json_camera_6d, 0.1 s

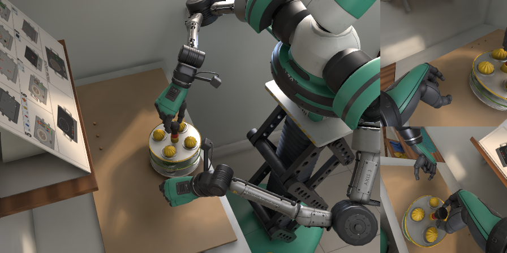R -48 -4 1257, 0 63 77, -61 61 -51, 21, tips 15 22 125, 14 72 125, 7 43 65, -10 41 58, -22 41 53. L -42 184 1202, -7 26 96, 99 -11 10, 28, tips 15 -17 124, 15 -76 125, 6 -44 74, -10 -40 66, -21 -39 59. Base. Camera 1152, 0 -64 -77
{"right": {"position": [-0.048, -0.004, 1.257], "rotation": [0.795, 0.470, -0.384, -0.606, 0.614, -0.505], "gripper": 0.021, "thumb": [0.015, 0.022, 0.125], "index": [0.014, 0.072, 0.125], "middle": [0.007, 0.043, 0.065], "ring": [-0.010, 0.041, 0.058], "little": [-0.022, 0.041, 0.053]}, "left": {"position": [-0.042, 0.184, 1.202], "rotation": [-0.137, -0.958, 0.252, 0.988, -0.114, 0.103], "gripper": 0.028, "thumb": [0.015, -0.017, 0.124], "index": [0.015, -0.076, 0.125], "middle": [0.006, -0.044, 0.074], "ring": [-0.010, -0.040, 0.066], "little": [-0.021, -0.039, 0.059]}, "base": [0.000, 0.000, 0.000]}

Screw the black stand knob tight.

{"right": {"position": [-0.048, -0.004, 1.255], "rotation": [0.985, 0.134, -0.106, -0.171, 0.756, -0.632], "gripper": 0.023, "thumb": [0.015, 0.020, 0.125], "index": [0.014, 0.073, 0.126], "middle": [0.007, 0.043, 0.065], "ring": [-0.010, 0.041, 0.058], "little": [-0.022, 0.041, 0.053]}, "left": {"position": [-0.042, 0.184, 1.202], "rotation": [-0.137, -0.958, 0.252, 0.988, -0.114, 0.103], "gripper": 0.027, "thumb": [0.015, -0.017, 0.124], "index": [0.015, -0.076, 0.125], "middle": [0.006, -0.044, 0.074], "ring": [-0.010, -0.040, 0.066], "little": [-0.021, -0.039, 0.059]}, "base": [0.000, 0.000, 0.000]}
